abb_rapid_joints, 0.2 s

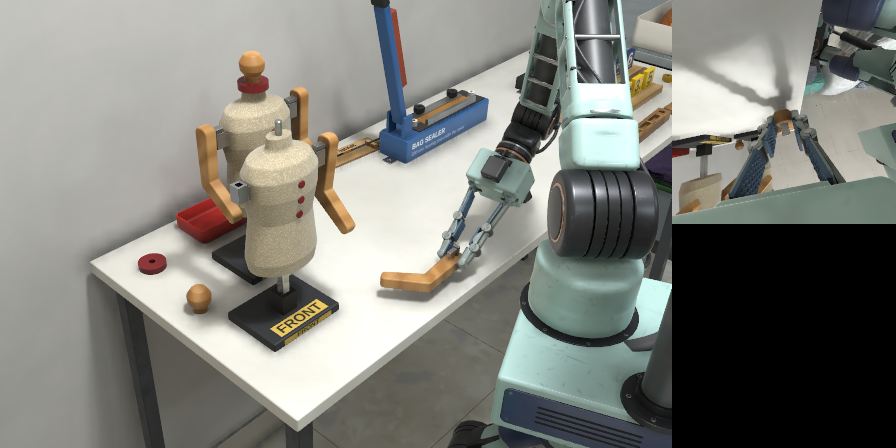R joints 70 46 -2 111 31 73 11, 238 -211 45, 24 77 -60, -96 29 -2, 26. Torso joints 284. Camera 28 842 799, 31 -77 -55, -92 -38 1
MoveAbsJ [70.1,46.3,-1.9,111.4,30.6,72.8,11.1], vmax, fine, tool0;
g_MoveTo 25.7;
Set_torso [284.3];

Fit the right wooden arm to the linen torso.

MoveAbsJ [68.5,40.7,-0.2,114.2,28.6,73.2,8.0], vmax, fine, tool0;
g_MoveTo 0.0;
